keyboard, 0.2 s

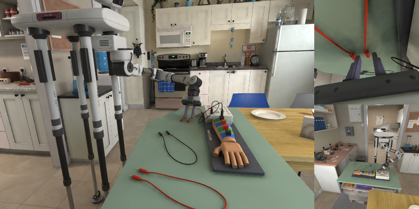R 175 363 1003, -25 82 -52, 90 0 -44, 29. Base. Camera 392, -1 27 96, 100 3 0

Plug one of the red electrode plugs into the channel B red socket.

> a3 f9 s5
